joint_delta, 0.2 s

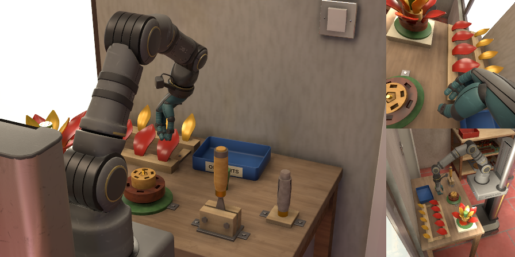R joints 2 29 7 91 18 60 -56, 473 84 927, -38 -19 -90, 50 78 -37, 18, tips 13 24 104, 17 55 105, 4 55 105. Torso joints 526. Base. Camera -697 -588 1592, 80 41 -43, 45 -89 -1

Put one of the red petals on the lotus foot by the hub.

R463561439414507517730502t500499500i500501500m500501500 B500500500
